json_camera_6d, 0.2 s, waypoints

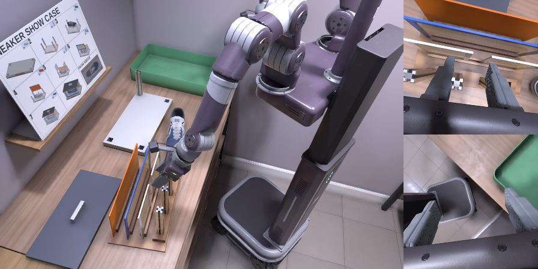R 190 -360 1366, -36 84 41, -61 -55 57, 94. L -132 130 973, -57 53 64, 11 -71 69, 46. Base. Camera 993, 7 -70 -71
{"right": {"position": [0.190, -0.360, 1.366], "rotation": [-0.702, 0.043, -0.711, -0.613, -0.545, 0.572], "gripper": 0.094}, "left": {"position": [-0.132, 0.130, 0.973], "rotation": [-0.817, -0.462, -0.345, 0.113, -0.715, 0.690], "gripper": 0.046}, "base": [0.000, 0.000, 0.000]}

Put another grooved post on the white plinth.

{"right": {"position": [0.191, -0.360, 1.366], "rotation": [-0.702, 0.044, -0.710, -0.613, -0.545, 0.572], "gripper": 0.094}, "left": {"position": [-0.126, 0.145, 0.966], "rotation": [-0.821, -0.457, -0.343, 0.106, -0.711, 0.695], "gripper": 0.046}, "base": [0.000, 0.000, 0.000]}
